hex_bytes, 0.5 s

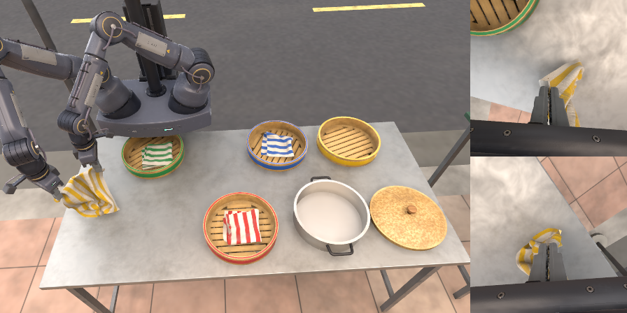R -625 878 595, 1 100 1, -87 0 49, 2. L -519 878 713, -1 100 -1, 29 0 -96, 2. Base. Camera 1796, -2 76 65, 100 2 0

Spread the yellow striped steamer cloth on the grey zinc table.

8756EE57B8047D99B6FFF9619B257C7F97D2802FFF800800800
